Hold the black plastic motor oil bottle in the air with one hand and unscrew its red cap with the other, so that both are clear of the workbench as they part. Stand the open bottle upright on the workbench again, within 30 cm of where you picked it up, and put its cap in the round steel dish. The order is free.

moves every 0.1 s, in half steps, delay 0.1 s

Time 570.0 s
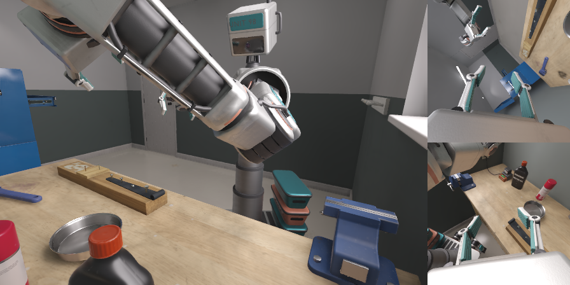C514 R467521443524558422412478457098e454517570 L444492355466532588438564453071e520517344

R498510444479524481500 L513628395407504490500e562360495
R498512446479524481500 L533620386407514490500e544380502
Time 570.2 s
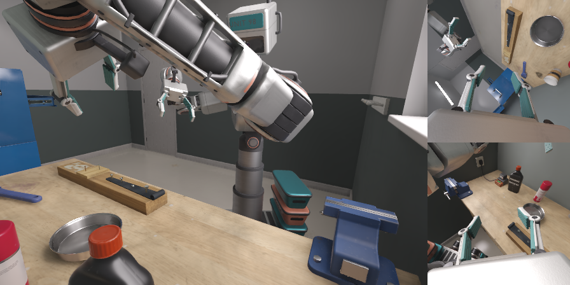C514 R467521438521552417409481464098e455522568 L444504347467555577441551438071e526507342

R498512454481526481500 L547608380409524490500
R498512462481526481500 L559598375411534488500
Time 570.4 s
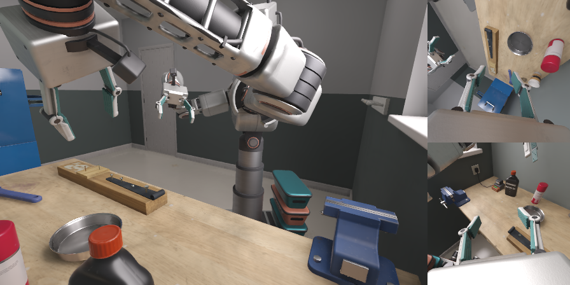C514 R466522433518546413405484472098e456528566 L446514338471574561439536429071e530496342

R497510474479526481500 L567584375415544486500
R497510486479524481500e532580499 L573570377419552484500
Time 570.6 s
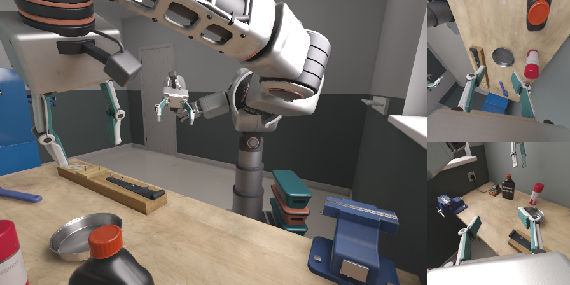C514 R466524430513539409402489482098e459536565 L452524325481590539431516430071e533487343

R498508494479524481500e528570509 L569554387427556483500
R498508498481522483500e523554513 L562540401437554483500
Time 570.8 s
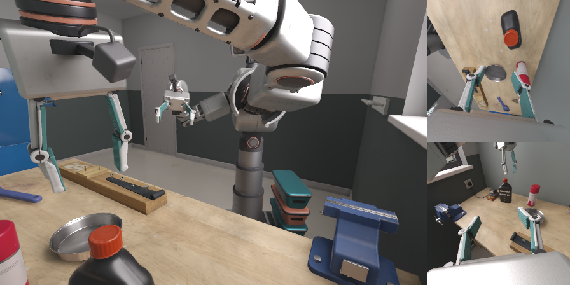C514 R466524429510535407401492487098e460539565 L457528318488596525424507436071e534484344

R500506498485518487500e515536515 L547526428455544484500
R500504500490512490500 L532514455471528487500
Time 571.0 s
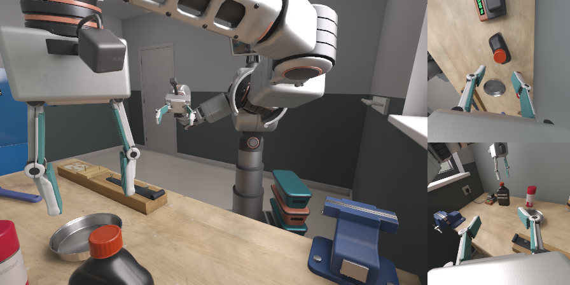C514 R466525429504528404400497495098e463545566 L463531308497600507413501450071e537480345

L517506475484516493500
hold
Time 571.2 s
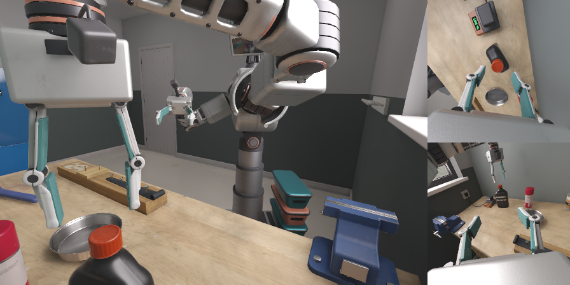C514 R466525429503526404400499497098e463546567 L464532306499600502411500455071e537479345

hold
hold
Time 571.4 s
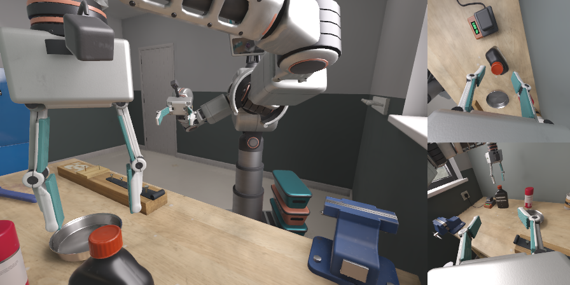C514 R466525429502526403400500498098e464547567 L465532305500600500410500456071e538479345

hold
L502512504
L504528506
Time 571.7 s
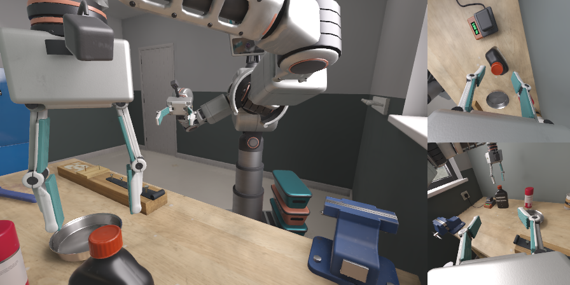C514 R466525429502526403400500498098e464547567 L465532305500600500410500457071e538478345

L504548506
L502558504e512532491
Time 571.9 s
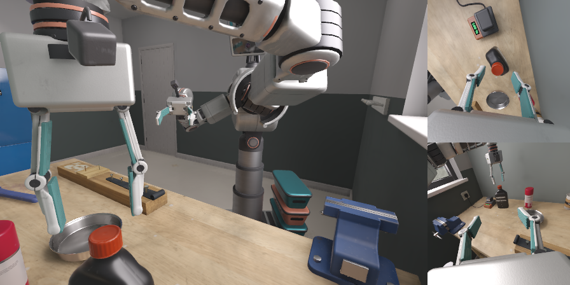C514 R466525429502526403400500497098e464547567 L465535306500600500410500456071e539480345

L500552502
L500536500
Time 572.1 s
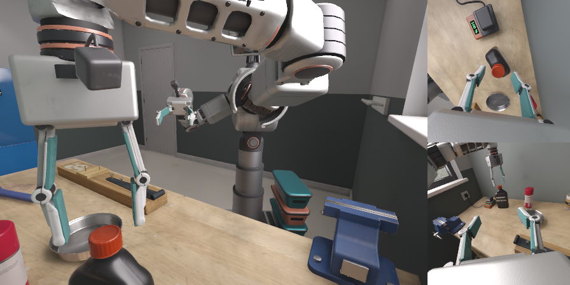C514 R466525429502526403400500497098e464547567 L465540306500600500410500456071e540483344

L500520500
L500508502
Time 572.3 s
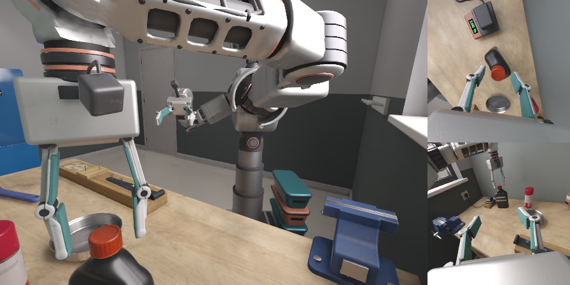C514 R466525429502526403400500497098e464547567 L465542306500600500410500456071e540484344

hold
L500500500500500500460
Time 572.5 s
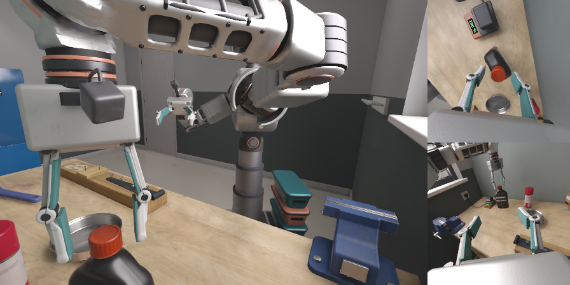C514 R466525429502526403400500497098e464547567 L465543306500600500410500456071e540484344

L500500500500500500460
L500500500500500500460
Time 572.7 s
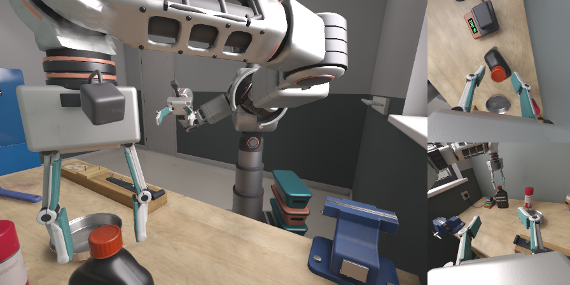C514 R466525429502526403400500497098e464547567 L465543306500600500410500456071e540484344

L500500500500500500460
L500500500500500500460
